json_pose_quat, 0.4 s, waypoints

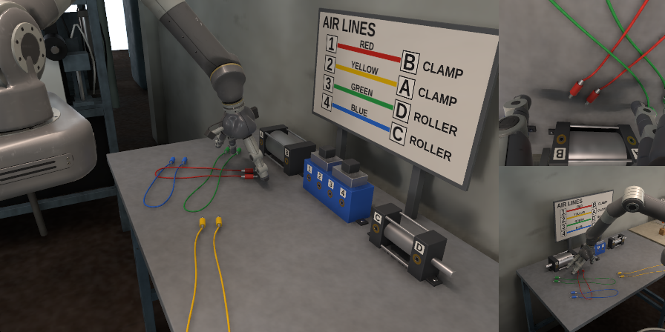R 657 202 60, 26 3 -96, 11 99 7, 152, tips 0 -93 176, 30 125 157, 0 90 178, -30 125 157. Base. Camera 0 -684 560, 54 72 -43, 80 -60 0
{"arm": {"position": [0.657, 0.202, 0.060], "rotation": [0.132, 0.059, 0.989, 0.025], "gripper": 0.152, "thumb": [0.000, -0.093, 0.176], "index": [0.030, 0.125, 0.157], "middle": [0.000, 0.090, 0.178], "ring": [-0.030, 0.125, 0.157]}, "base": [0.000, 0.000, 0.000]}

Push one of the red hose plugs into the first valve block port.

{"arm": {"position": [0.656, 0.201, 0.057], "rotation": [0.133, 0.059, 0.989, 0.024], "gripper": 0.150, "thumb": [0.000, -0.085, 0.176], "middle": [0.000, 0.082, 0.178]}}
